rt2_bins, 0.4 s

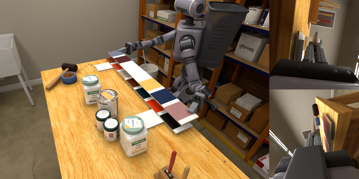R 585 188 1016, 60 80 -3, -3 -2 -100, 7. L -15 801 1015, 35 94 -3, 4 1 100, 11. Camera 88 1484 1588, 22 -79 -57, -96 -28 2

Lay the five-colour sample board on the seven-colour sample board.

0 129 128 113 132 125 131 254 123 122 113 132 123 131 254
